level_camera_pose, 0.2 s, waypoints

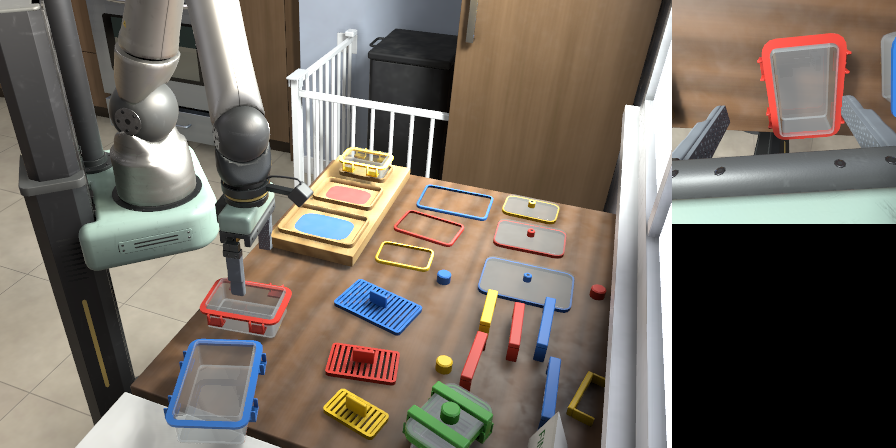R -127 591 791, 0 100 1, -24 1 -97, 110. Base. Camera 686, 0 55 84, 100 -1 0
R468648448500600501476501403110 B500500500

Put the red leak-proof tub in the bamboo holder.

R466652442500600500477500403110
